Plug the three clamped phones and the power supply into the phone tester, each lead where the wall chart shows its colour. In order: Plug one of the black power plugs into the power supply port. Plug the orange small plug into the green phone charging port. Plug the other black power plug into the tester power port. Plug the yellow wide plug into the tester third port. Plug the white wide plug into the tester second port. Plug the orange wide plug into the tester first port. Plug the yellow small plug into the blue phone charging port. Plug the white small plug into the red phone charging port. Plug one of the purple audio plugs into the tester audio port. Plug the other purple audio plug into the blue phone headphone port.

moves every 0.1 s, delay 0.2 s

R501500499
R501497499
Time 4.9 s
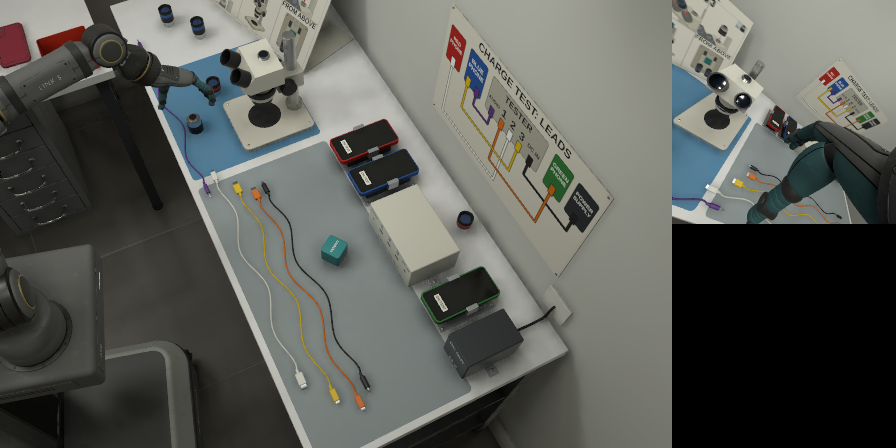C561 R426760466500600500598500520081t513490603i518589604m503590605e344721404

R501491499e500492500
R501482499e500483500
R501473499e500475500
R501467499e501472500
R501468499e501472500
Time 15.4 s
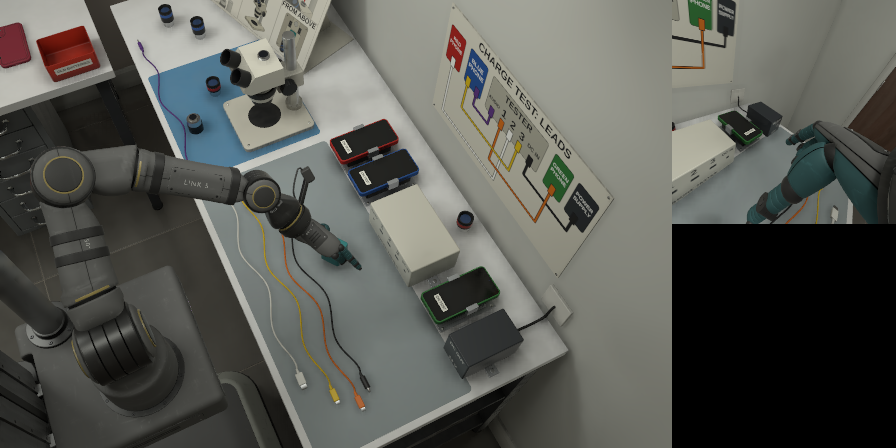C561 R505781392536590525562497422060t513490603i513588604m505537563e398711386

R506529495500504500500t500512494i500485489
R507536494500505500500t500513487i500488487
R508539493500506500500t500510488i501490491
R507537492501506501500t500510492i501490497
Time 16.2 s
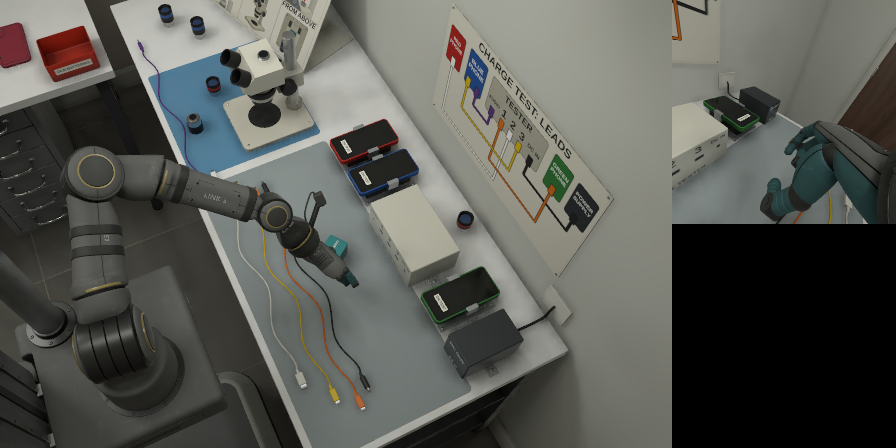C561 R508801389538590521554497416020t513516591i514561592m505537563e406723393

R501504498t500501500
Rt501502500
R501500499t501504500
Ri501496498m500500499
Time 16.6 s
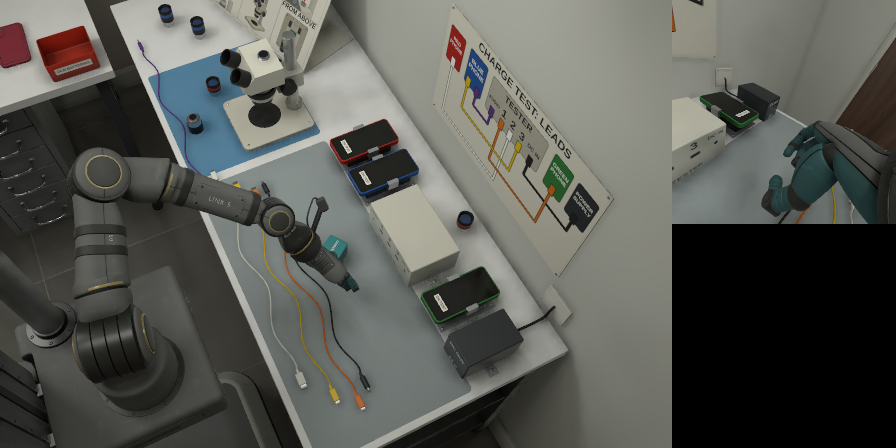C561 R508803388538590521553497416017t513518591i514558592m505537563e406724394

Rt500501500i500499500
Rt500502499i500497499
Rt500501500i500502501
Rm500500501
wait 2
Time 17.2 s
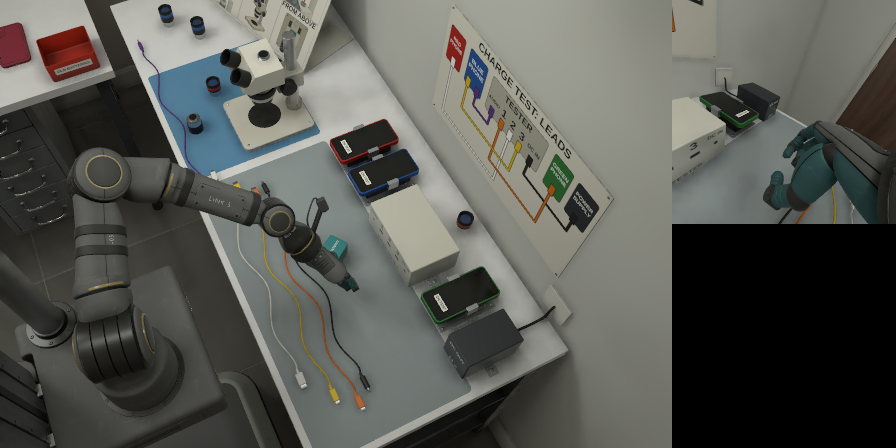C561 R508803388538590521554497416013t514522590i515557592m505537562e406724394

R500500498500502500500
R500499497500504500500
R499499496500508500500
R499498494500512500500
R498498491500517500500
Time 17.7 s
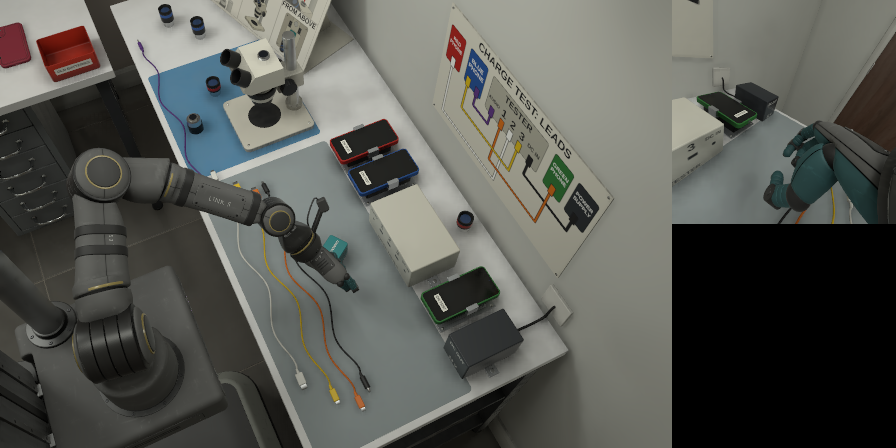C561 R508803388539590520550497414013t514522590i515558592m505537563e406725394

R498497489500521500500
R497497488500523500500
R497498488500525500500
R497497488500525500500
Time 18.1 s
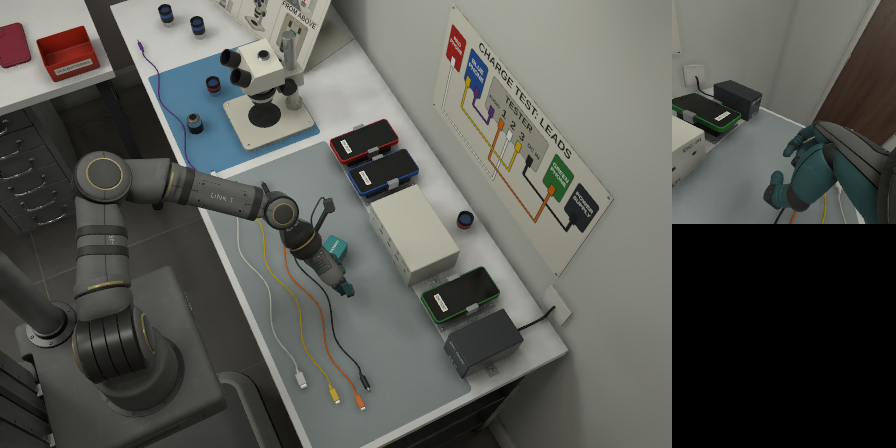C561 R507802384543590511531497405013t514522590i515558592m505537563e406730395

R498497487500525500500
R498497487500525501500
R498497487500525501500
R497497487500526500500
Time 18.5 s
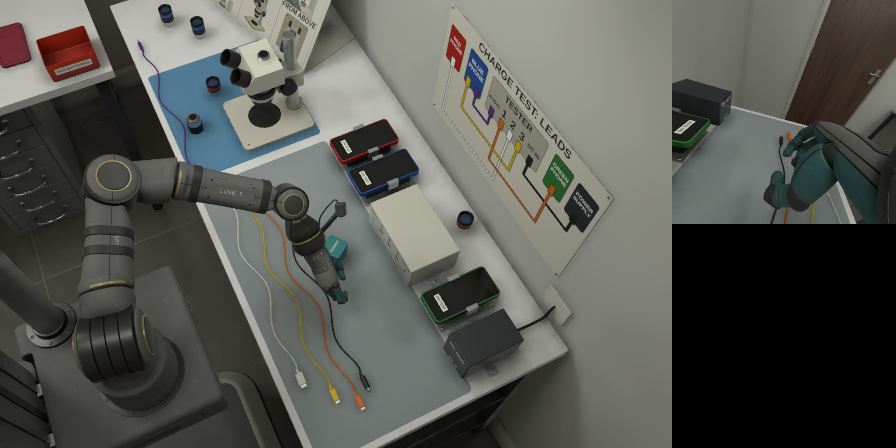C561 R506801380544590499503497400013t514522590i515558592m505537563e410734397

R497497487500525500500
R498498487500525500500
R498497487500525501500
R498497487500525501500
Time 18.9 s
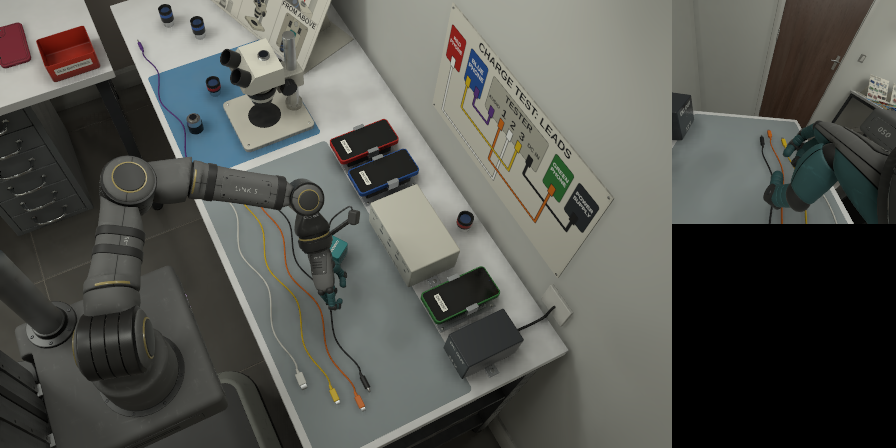C561 R505800376542590486474497403013t514522590i515558592m505537563e416736397

R498497487500525500500
R498497486500526500500
R499497486500525500500
R499497487500525500500
